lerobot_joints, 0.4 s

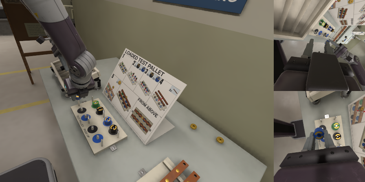R joints 13 42 23 92 48 40 35, 452 -171 136, 0 49 -87, 100 1 0, 32. L joints -4 23 53 74 72 45 -32, 476 14 186, 12 -67 -73, 37 -65 66, 40. Torso joints 853. Base. Camera 343 -669 514, 54 62 -57, 80 -59 11
{"right_j1.pos": 13.3, "right_j2.pos": 42.5, "right_j3.pos": 22.8, "right_j4.pos": 92.4, "right_j5.pos": 47.6, "right_j6.pos": 40.4, "right_j7.pos": 34.7, "right_grip.pos": 34, "left_j1.pos": -3.5, "left_j2.pos": 22.6, "left_j3.pos": 53.5, "left_j4.pos": 74.1, "left_j5.pos": 71.7, "left_j6.pos": 44.6, "left_j7.pos": -32.3, "left_grip.pos": 43, "t1.pos": 853.4, "forward.pos": 0.0, "left.pos": 0.0, "turn_left.pos": 0.0}

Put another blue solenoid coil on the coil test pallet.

{"right_j1.pos": 18.1, "right_j2.pos": 46.7, "right_j3.pos": 18.1, "right_j4.pos": 90.0, "right_j5.pos": 18.2, "right_j6.pos": 29.2, "right_j7.pos": 55.4, "right_grip.pos": 23, "left_j1.pos": 3.1, "left_j2.pos": 28.4, "left_j3.pos": 43.0, "left_j4.pos": 77.2, "left_j5.pos": 65.3, "left_j6.pos": 35.7, "left_j7.pos": 0.5, "left_grip.pos": 43, "t1.pos": 853.3, "forward.pos": 0.1, "left.pos": 0.1, "turn_left.pos": 0.0}
